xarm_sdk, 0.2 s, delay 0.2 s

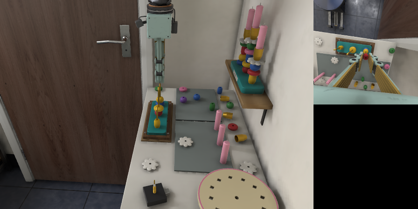R 650 625 167, 0 0 -100, 0 100 0, 22. Base. Camera 711 -254 599, -7 84 -54, 100 8 -1
arm.set_servo_cartesian([650.1, 624.7, 166.7, -179.8, -0.1, -180.0])
arm.set_gripper_position(107)
base.move(0.0, 0.0, 0.0)

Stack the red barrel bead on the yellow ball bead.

arm.set_servo_cartesian([650.5, 625.0, 154.3, -180.1, 0.1, -180.0])
arm.set_gripper_position(71)
base.move(0.0, 0.1, 0.0)
